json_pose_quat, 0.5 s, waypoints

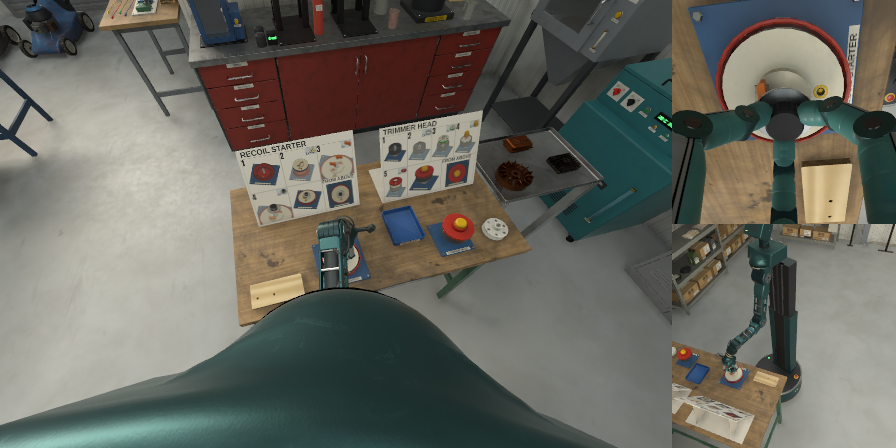R 489 24 105, 0 0 -100, -96 29 0, 22, tips 0 -19 151, 18 10 151, -16 9 151. Base. Camera 97 6 918, 52 4 -86, 9 -100 0
{"arm": {"position": [0.489, 0.024, 0.105], "rotation": [0.003, -0.597, 0.802, 0.000], "gripper": 0.022, "thumb": [0.000, -0.019, 0.151], "index": [0.018, 0.010, 0.151], "middle": [-0.016, 0.009, 0.151]}, "base": [0.000, 0.000, 0.000]}

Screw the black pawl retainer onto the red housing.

{"arm": {"position": [0.490, 0.024, 0.095], "rotation": [-0.001, -0.597, 0.802, 0.001], "gripper": 0.007, "thumb": [0.000, 0.004, 0.139], "index": [-0.008, -0.007, 0.133], "middle": [0.009, -0.007, 0.134]}}
